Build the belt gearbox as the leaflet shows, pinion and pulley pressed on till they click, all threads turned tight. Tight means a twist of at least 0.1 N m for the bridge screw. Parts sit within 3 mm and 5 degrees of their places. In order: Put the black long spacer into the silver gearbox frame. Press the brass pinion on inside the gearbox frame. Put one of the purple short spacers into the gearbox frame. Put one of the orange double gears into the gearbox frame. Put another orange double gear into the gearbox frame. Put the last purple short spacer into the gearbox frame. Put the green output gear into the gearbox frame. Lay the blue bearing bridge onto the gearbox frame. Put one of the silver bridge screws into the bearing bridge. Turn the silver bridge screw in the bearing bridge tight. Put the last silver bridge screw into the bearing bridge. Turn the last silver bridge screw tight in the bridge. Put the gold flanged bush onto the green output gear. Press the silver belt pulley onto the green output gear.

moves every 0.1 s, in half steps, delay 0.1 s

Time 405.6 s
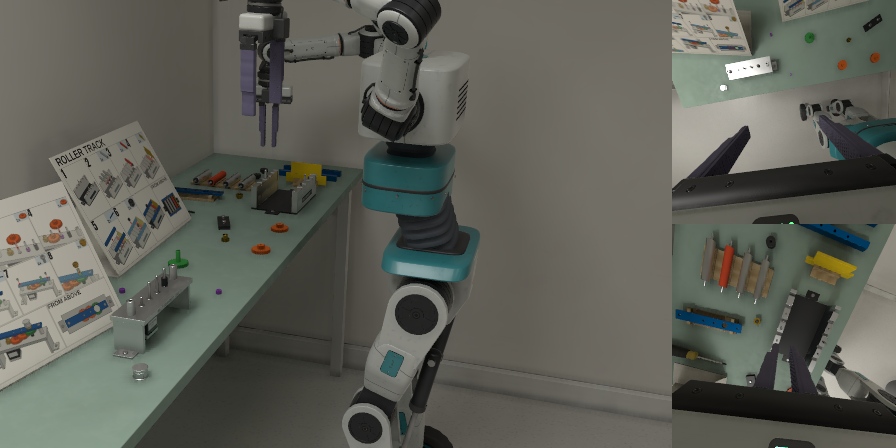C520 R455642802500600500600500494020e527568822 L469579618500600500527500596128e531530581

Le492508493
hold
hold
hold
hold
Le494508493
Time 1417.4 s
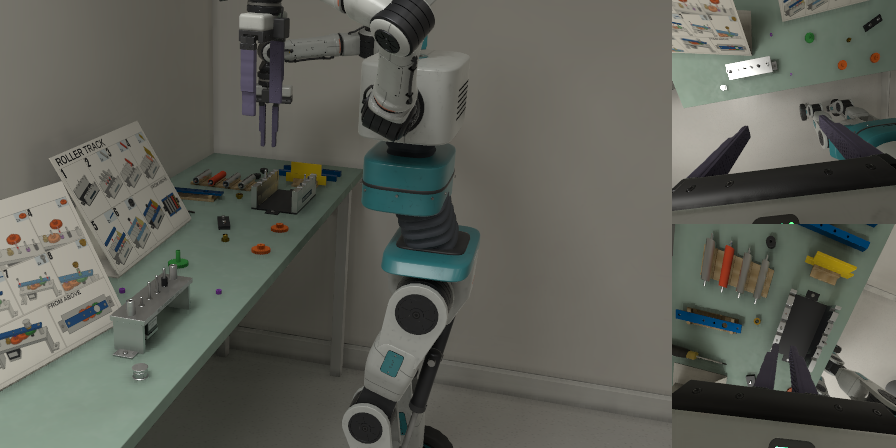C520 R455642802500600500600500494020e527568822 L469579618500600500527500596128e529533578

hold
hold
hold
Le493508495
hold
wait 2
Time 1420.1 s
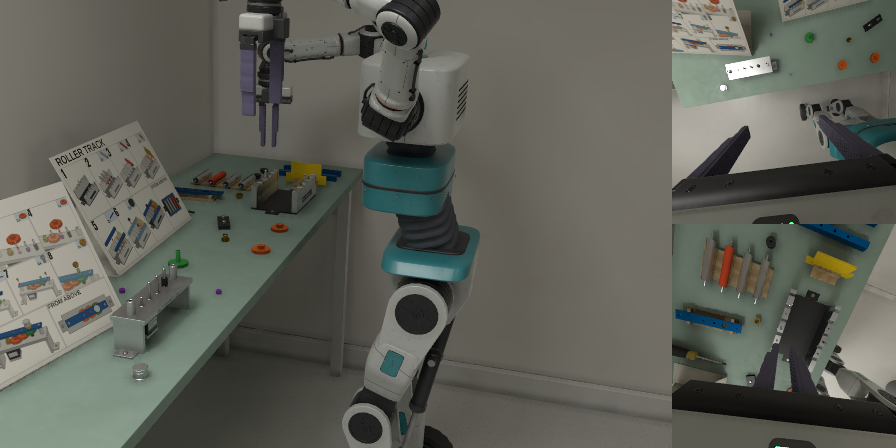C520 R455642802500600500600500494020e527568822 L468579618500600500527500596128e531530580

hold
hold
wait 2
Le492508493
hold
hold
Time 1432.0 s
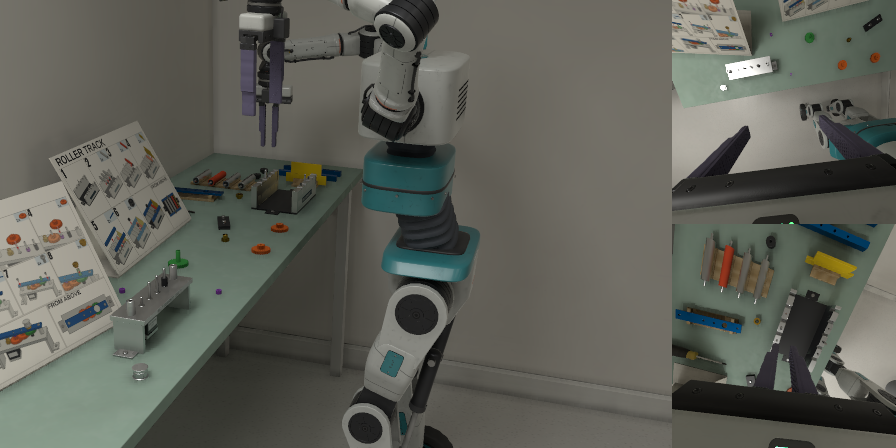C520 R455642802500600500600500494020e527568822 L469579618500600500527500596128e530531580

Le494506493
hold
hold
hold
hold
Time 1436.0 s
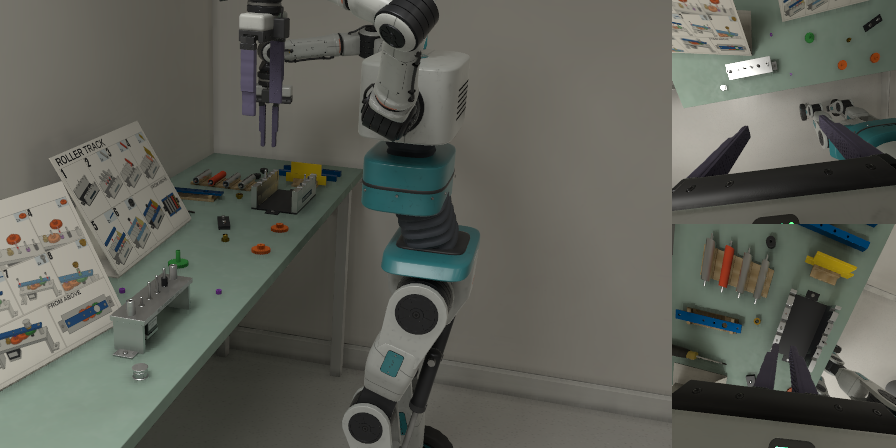C520 R455642802500600500600500494020e527568822 L469579618500600500527500596128e530531580

Le494508493
hold
hold
hold
hold
Le493506495
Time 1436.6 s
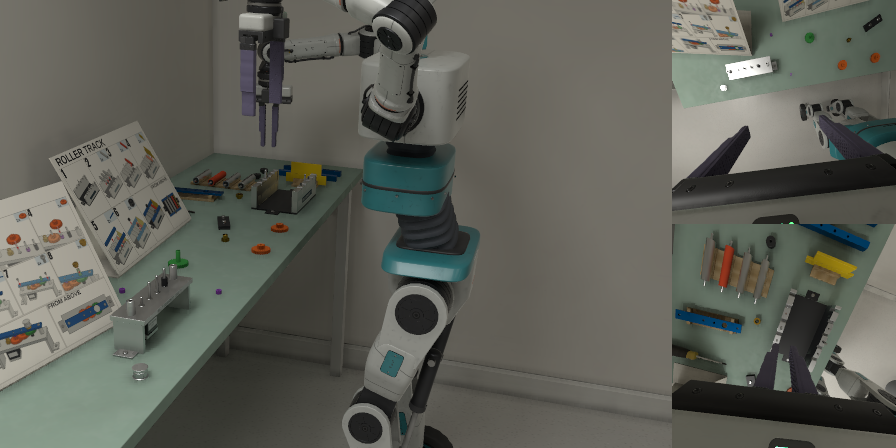C520 R455642802500600500600500494020e527568822 L468579618500600500527500596128e530532579

hold
hold
hold
Le495506496
hold
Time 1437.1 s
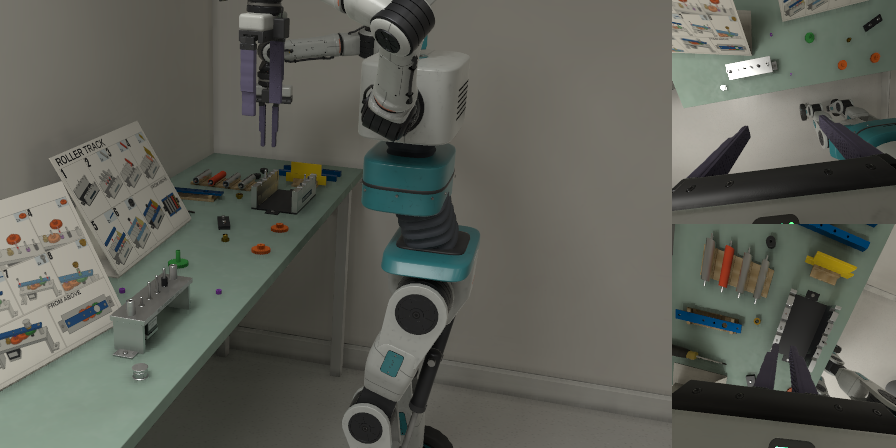C520 R455642802500600500600500494020e527568822 L469579618500600500527500596128e529533578

hold
Le495504496
hold
hold
hold
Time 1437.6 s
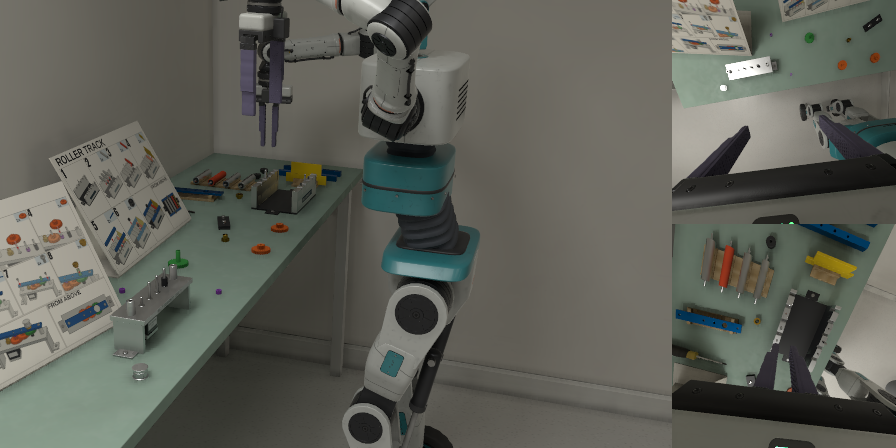C520 R455642802500600500600500494020e527568822 L468579618500600500527500596128e528534577

hold
hold
Le513486511
Le525472525
Le525472525
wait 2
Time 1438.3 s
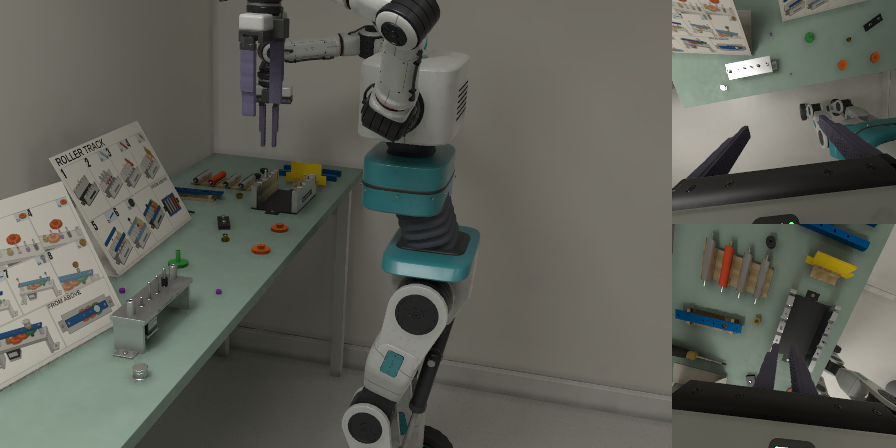C520 R455642802500600500600500494020e528568822 L469579618500600500527500596128e532530581

hold
hold
hold
Le494508493
hold
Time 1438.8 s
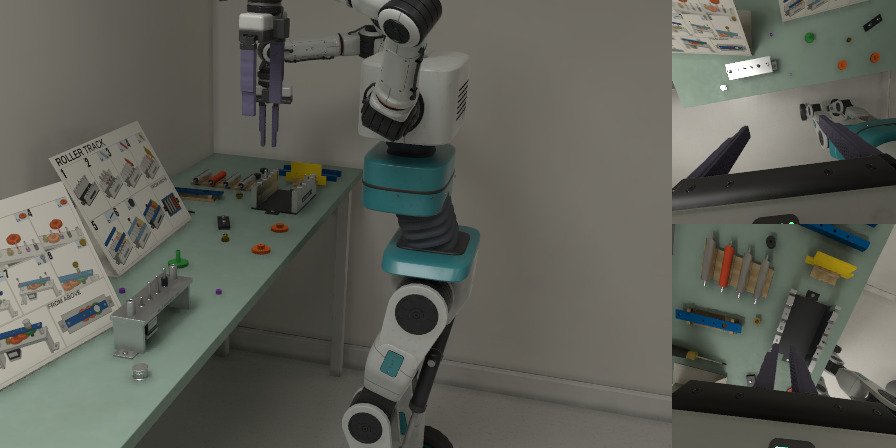C520 R455642802500600500600500494020e527568822 L469578618500600500527500596128e532529581

hold
hold
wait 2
Le494506493
hold
hold
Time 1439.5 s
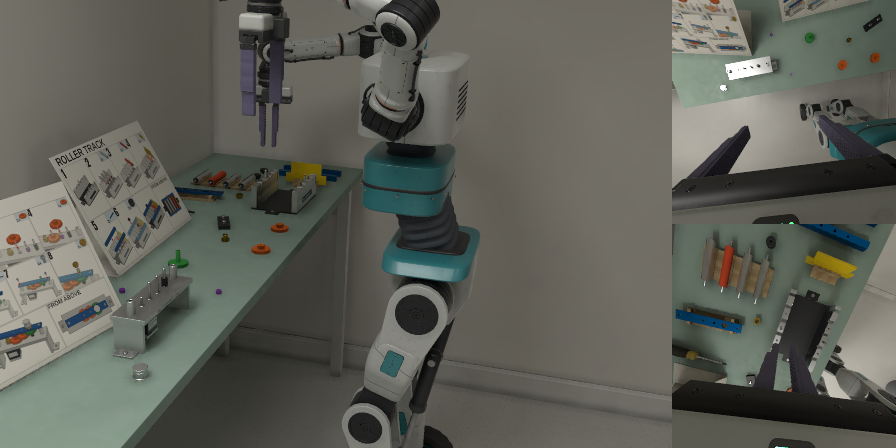C520 R455642802500600500600500494020e528568822 L469578618500600500527500596128e531531580

hold
hold
Le493506495
hold
hold
hold
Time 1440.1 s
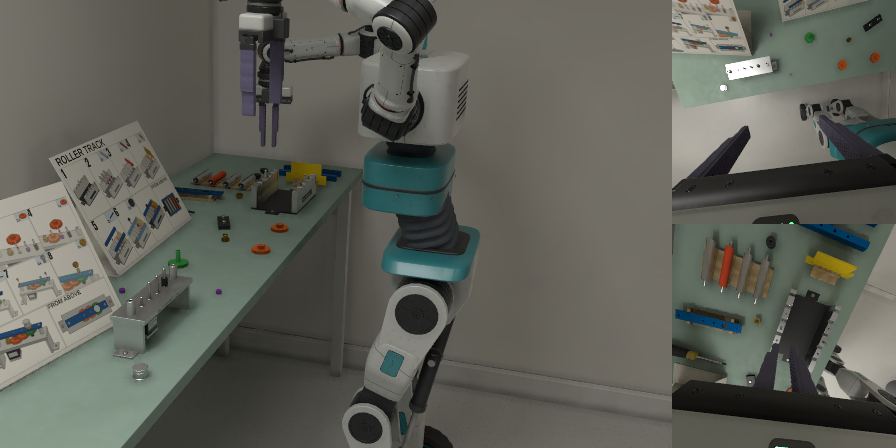C520 R455642802500600500600500494020e527568822 L468579617500600500527500596128e530532579

hold
Le493506495
hold
hold
Le495506496
hold
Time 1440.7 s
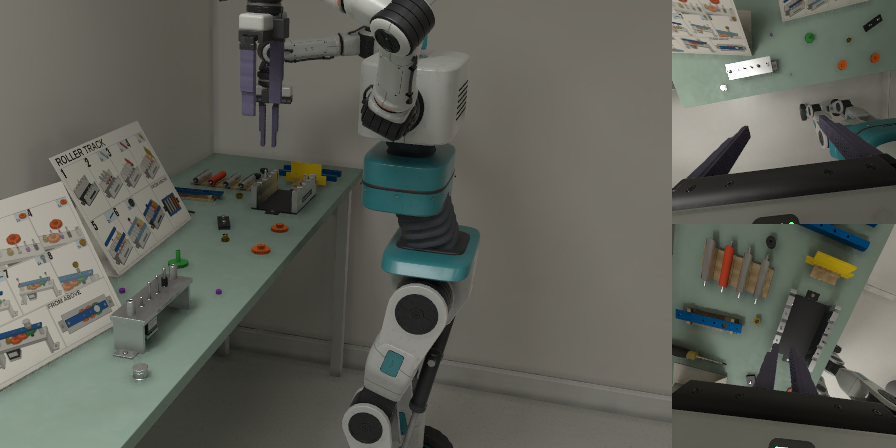C520 R455642802500600500600500494020e527568822 L468579617500600500527500596128e529533578

hold
hold
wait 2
Le495506496
hold
hold
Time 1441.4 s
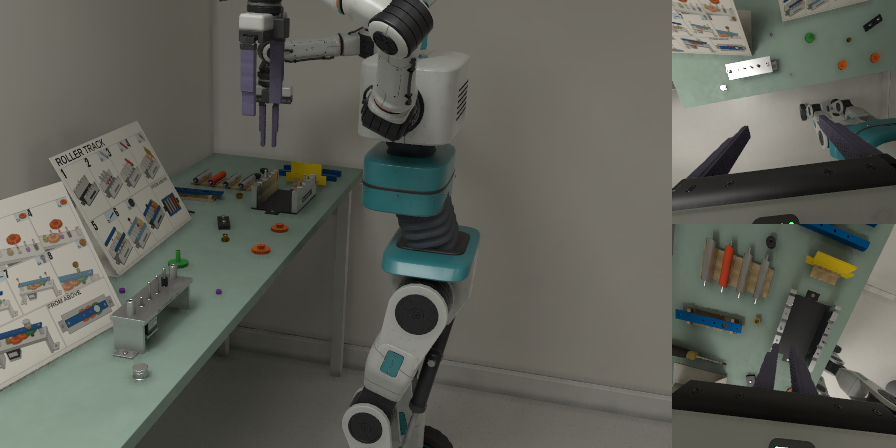C520 R455642802500600500600500494020e527568822 L469579618500600500527500596128e528534577

hold
Le507492505
Le518480515
Le525472525
Le520476521
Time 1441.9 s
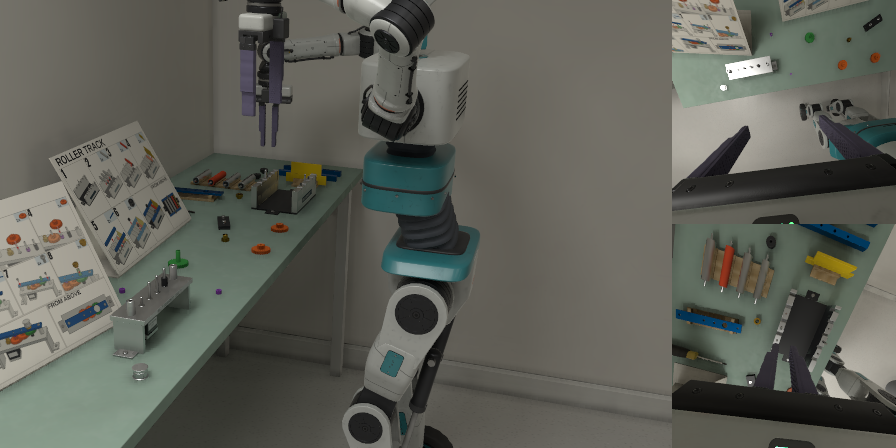C520 R455642802500600500600500494020e527568822 L468579617500600500527500596128e529532579

hold
hold
hold
hold
hold
Le494508493
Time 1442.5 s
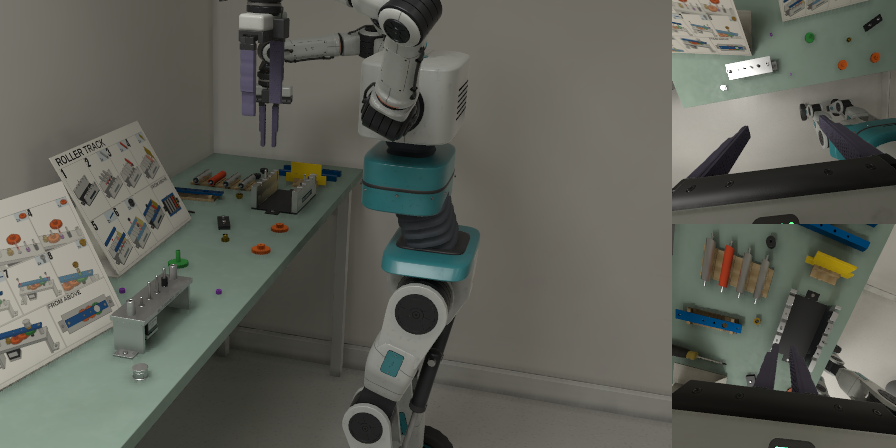C520 R455642802500600500600500494020e527568822 L468579618500600500527500596128e532529581

hold
hold
hold
hold
Le495504496
hold
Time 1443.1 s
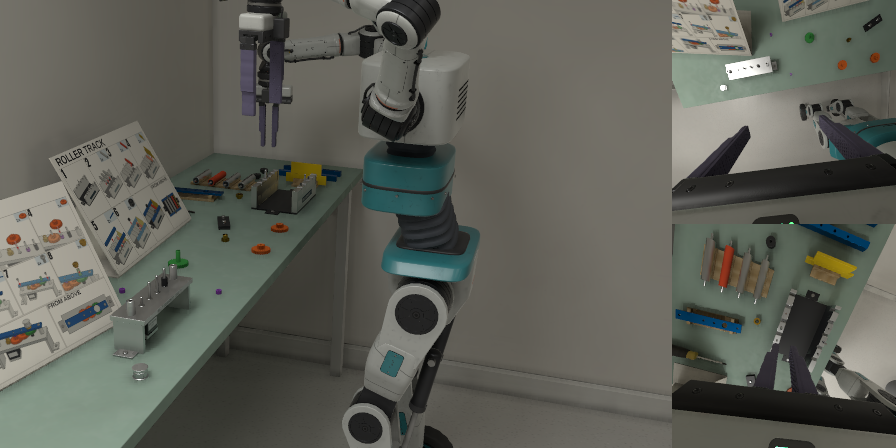C520 R455642802500600500600500494020e527568822 L469579618500600500527500596128e531530581

Le494508493
hold
hold
hold
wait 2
Le493506495
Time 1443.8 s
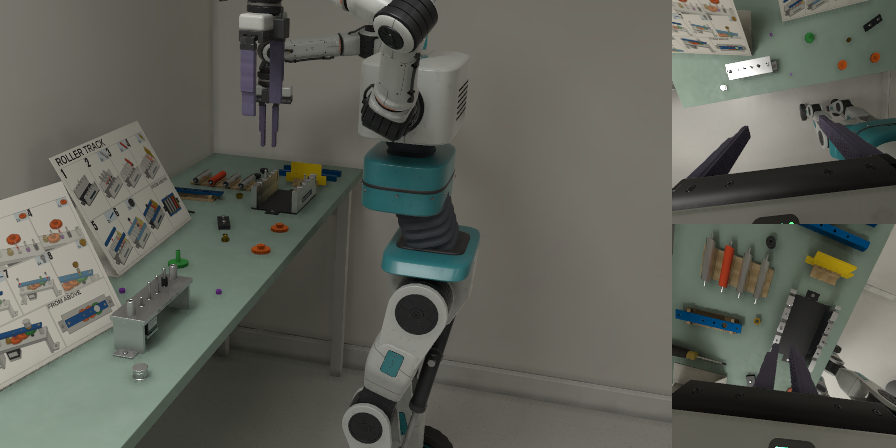C520 R455642802500600500600500494020e527568822 L469579618500600500527500596128e530532579

hold
hold
hold
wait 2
Le494508493
hold
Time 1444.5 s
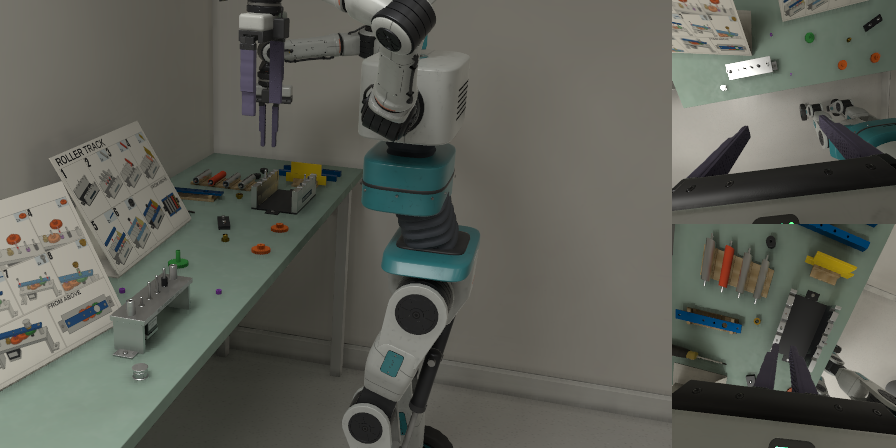C520 R455642802500600500600500494020e527568822 L468579618500600500527500596128e529532579

hold
hold
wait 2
Le495506496
hold
hold
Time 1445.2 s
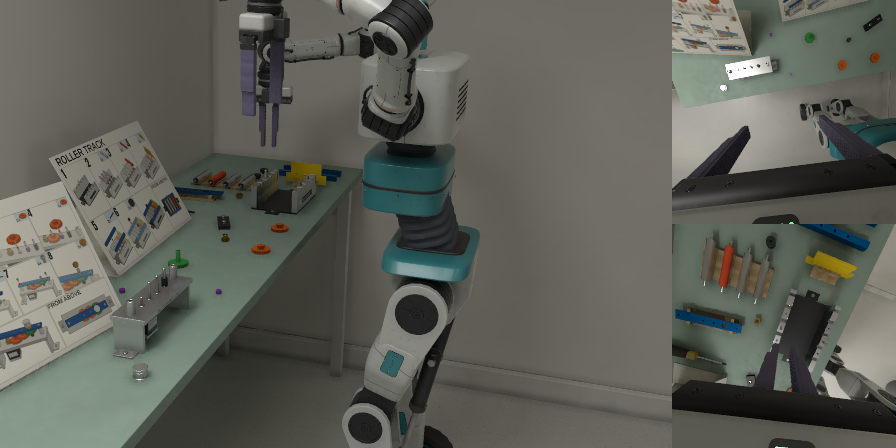C520 R455643802500600500600500494020e527568822 L469579618500600500527500596128e528534577

hold
hold
Le508490507
Le520476521
Le525472525
hold
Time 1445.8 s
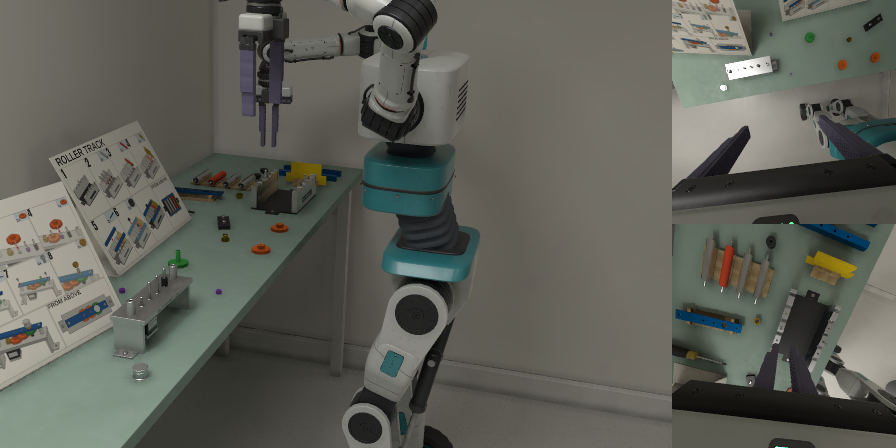C520 R455643802500600500600500494020e527568822 L469579617500600500527500596128e530532579

hold
hold
hold
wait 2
Le496506494
hold
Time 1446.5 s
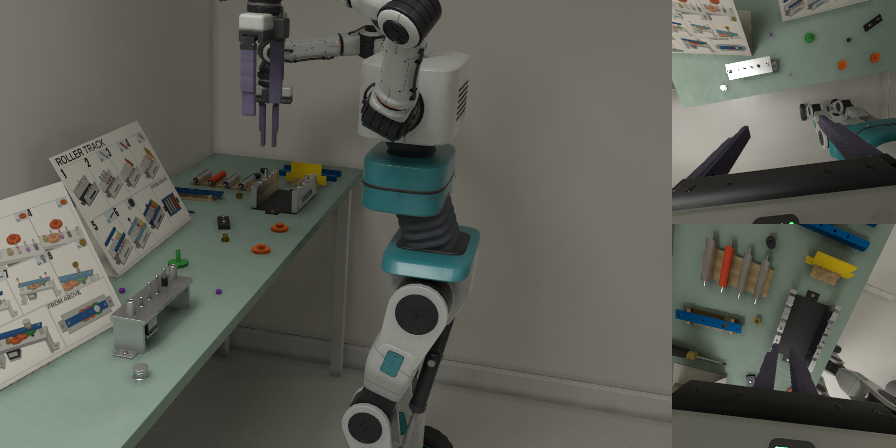C520 R455642802500600500600500494020e528568822 L469579618500600500527500596128e532530581

hold
hold
hold
Le494506493
hold
hold
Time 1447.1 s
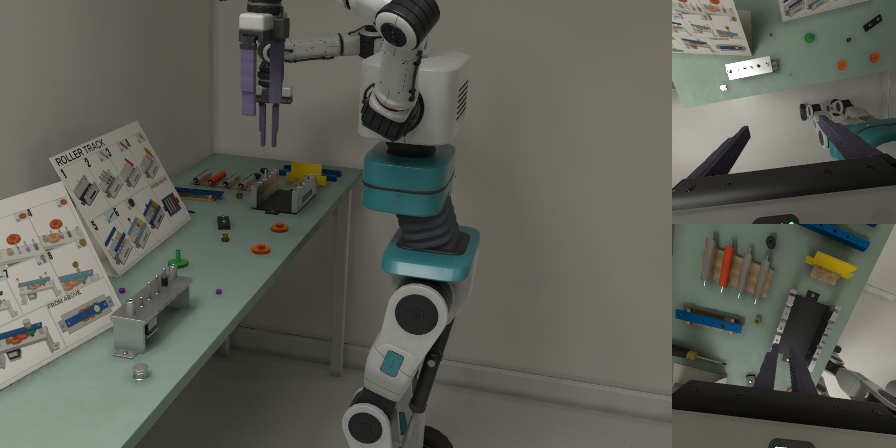C520 R455642802500600500600500494020e527568822 L469578618500600500527500596128e531531580

hold
hold
Le495506496
hold
hold
hold
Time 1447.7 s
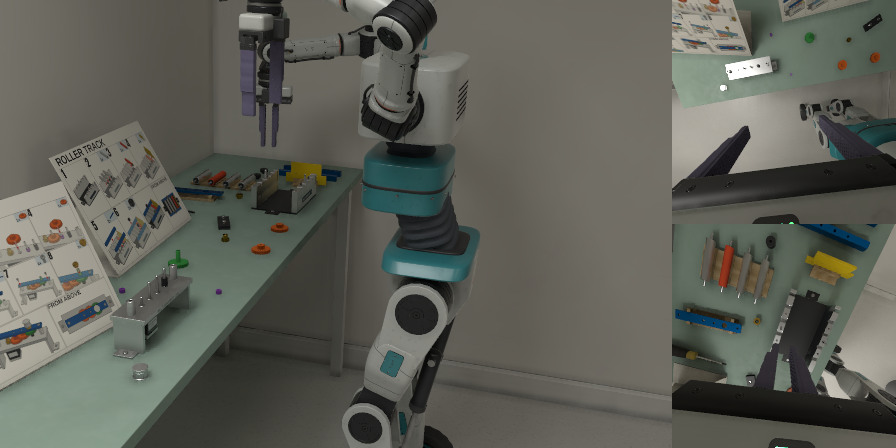C520 R455643802500600500600500494020e527568822 L468579617500600500527500596128e530532579

Le495506496
hold
Le494506493
hold
hold
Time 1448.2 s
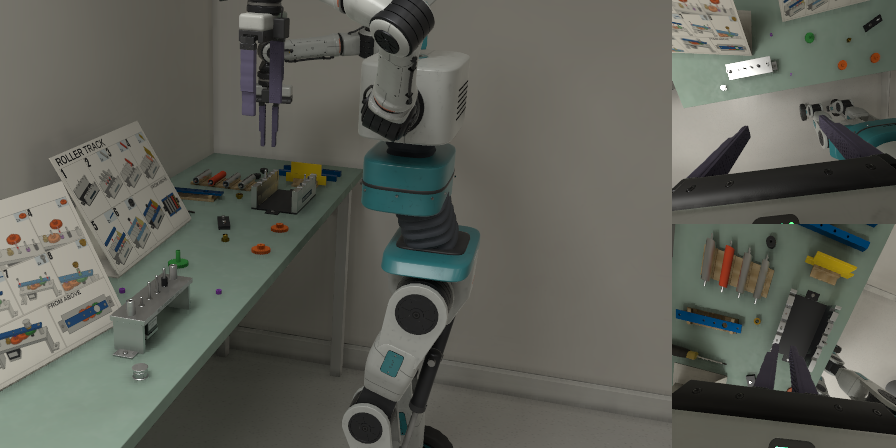C520 R455642802500600500600500494020e528568822 L469578618500600500527500596128e529533578

hold
hold
Le495506496
hold
hold
hold
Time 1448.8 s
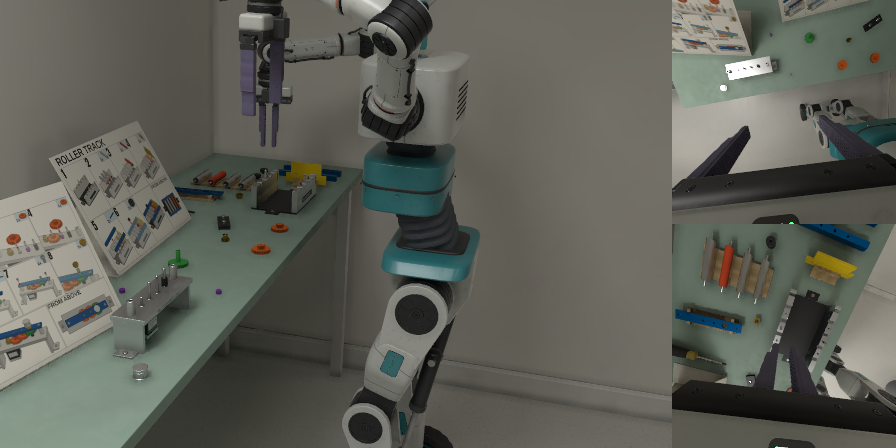C520 R455642802500600500600500494020e527568822 L469579618500600500527500596128e528534577

hold
hold
Le512484513
Le525470525
Le523474524
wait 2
